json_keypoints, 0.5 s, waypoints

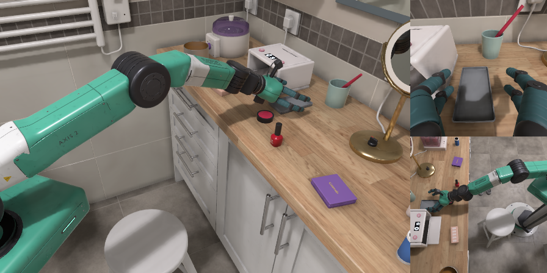R 538 745 906, 63 63 -45, 70 -71 -1, 101, tips 18 -59 147, 18 58 147, -18 58 147, -18 -58 147. Camera 578 -205 1423, -27 75 -60, 94 33 0
{"arm": {"points": [462.4, 669.0, 959.8, 495.6, 787.8, 906.4, 581.0, 701.7, 905.6], "thumb": [18.4, -58.9, 146.7], "index": [18.4, 58.5, 146.6], "middle": [-18.4, 58.4, 146.6], "ring": [-18.4, -58.5, 146.6]}}

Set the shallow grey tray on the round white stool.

{"arm": {"points": [470.6, 678.5, 946.2, 503.4, 797.2, 892.0, 589.1, 710.9, 891.4], "thumb": [18.4, -59.1, 146.7], "index": [18.4, 58.9, 146.5], "middle": [-18.4, 58.8, 146.5], "ring": [-18.4, -58.9, 146.5]}}
